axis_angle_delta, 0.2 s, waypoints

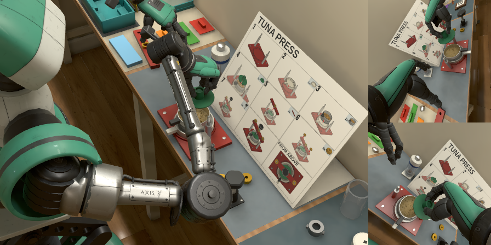R 468 -23 162, -1 -1 -100, 99 16 -1, 15, tips 15 31 124, 24 61 125, 6 62 125, -10 43 56, -22 42 51. L 463 181 170, 1 0 -100, -65 76 -1, 96, tips 15 10 123, 24 -102 126, 6 -103 125, -10 -41 66, -22 -39 59. Base. Camera 21 -823 1041, 30 60 -74, 89 -46 -1

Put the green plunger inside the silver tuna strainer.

right position: 0.0 2.3 -3.7; rotation: 0.62 -0.31 0.72 0.7; gripper: 0.0; thumb: 0.1 1.8 -0.6; index: -0.1 -1.0 -0.3; middle: 0.0 -0.9 -0.4; ring: 0.0 0.0 0.0; little: 0.1 -0.1 0.1
left position: 0.0 0.0 0.0; thumb: 0.0 0.0 0.1; index: 0.0 -0.1 0.0; ring: 0.0 0.1 -0.1; little: 0.0 0.0 0.0
base: 0.0 0.0 0.0
